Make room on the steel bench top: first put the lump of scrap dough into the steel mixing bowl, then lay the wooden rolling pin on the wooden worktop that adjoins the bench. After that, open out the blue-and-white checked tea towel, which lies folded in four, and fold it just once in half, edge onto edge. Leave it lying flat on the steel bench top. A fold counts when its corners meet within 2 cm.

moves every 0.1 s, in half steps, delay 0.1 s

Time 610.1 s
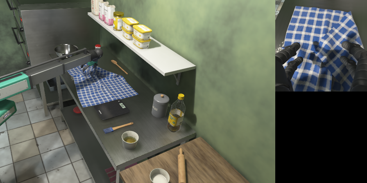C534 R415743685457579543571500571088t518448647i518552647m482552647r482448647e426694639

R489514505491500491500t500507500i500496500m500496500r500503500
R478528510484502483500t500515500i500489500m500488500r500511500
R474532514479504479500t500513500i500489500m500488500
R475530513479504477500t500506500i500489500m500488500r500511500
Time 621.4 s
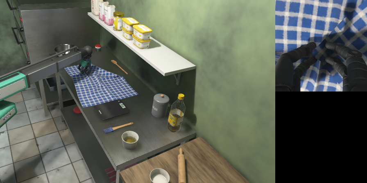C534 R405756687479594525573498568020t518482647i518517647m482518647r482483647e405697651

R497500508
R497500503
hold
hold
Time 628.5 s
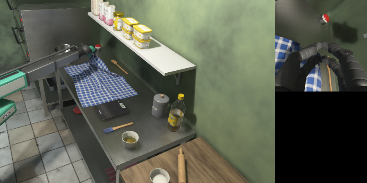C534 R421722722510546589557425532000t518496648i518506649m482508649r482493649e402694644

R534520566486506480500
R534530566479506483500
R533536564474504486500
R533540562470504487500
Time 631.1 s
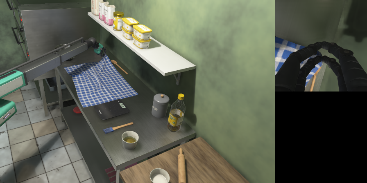C534 R438740753529571564540430560000t518496648i518506649m482508649r482494649e409697692

R500554500e501544506
R500552500e500542504
R500544500e498542501
R500528500e497532497
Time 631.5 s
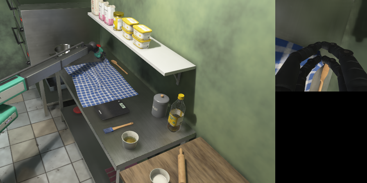C534 R438751753529572563540431561000t518496648i518506649m482508649r482494649e409707692

hold
hold
hold
hold
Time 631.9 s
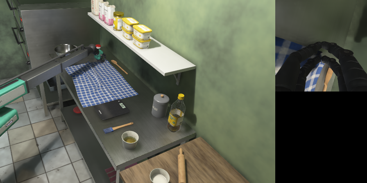C534 R438755753529571564540430560000t518496648i518506649m482508649r482494649e409711692

hold
R499500513
R499500527
R499500531
R498500529
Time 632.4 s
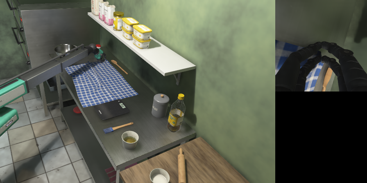C534 R438755756529571564540430560000t518496648i518506649m482508649r482494649e409711694

R498500519
hold
hold
hold
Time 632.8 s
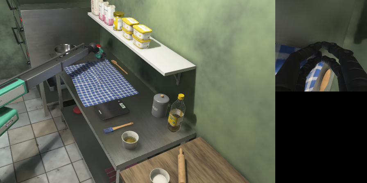C534 R438755760529571564540430560000t518496648i518506649m482508649r482494649e409711698

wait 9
R500498500
R500496500
R500494500
hold
hold
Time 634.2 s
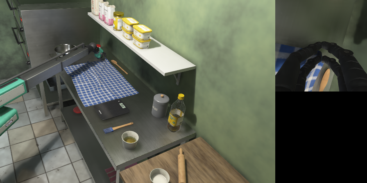C534 R438754760529571564540430560000t518496648i518506649m482508649r482494649e409710698

hold
Ri500482491
Rt500507496i500487493m500486493r500514493
Rt500497498i500500496m500498496r500501496
Rt500489499i500509498m500508498r500491498
Rt500489499i500511499m500509498r500489498
Ri500509501m500509500r500490500
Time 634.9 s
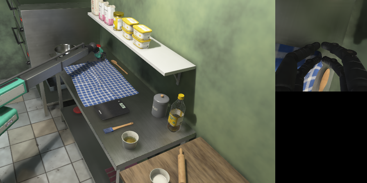C534 R438754760529571564540430560006t518489646i518510646m482511646r482490646e409710698

Rm500504500r500495500
Rr500499500
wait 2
R502500505
R505500511
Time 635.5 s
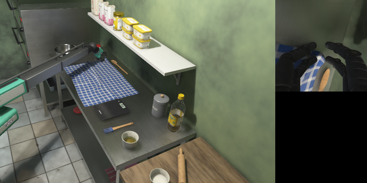C534 R438754760529571564540430560018t518483646i518517647m482517646r482483646e409710698

R507500515
R504500514
R501500508
hold
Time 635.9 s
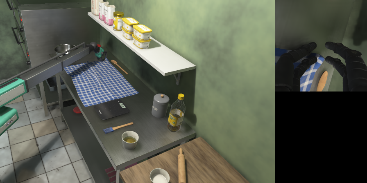C534 R439754763529571564540430560018t518483646i518517647m482517646r482483646e410710701

hold
hold
R500496500
R500482500e498482501
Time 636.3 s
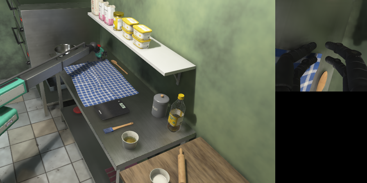C534 R439754763529571564540430560018t518483646i518517647m482517646r482483646e410710701

R500466500e498466501
R500452500e497458499
R500448500e498456496
R500450500e498456496
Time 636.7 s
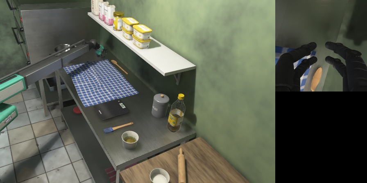C534 R439746763529571564539430559018t518483646i518517647m482517646r482483646e410704701

R500456500e501458502
R500472500e502466504
Re499486503
hold
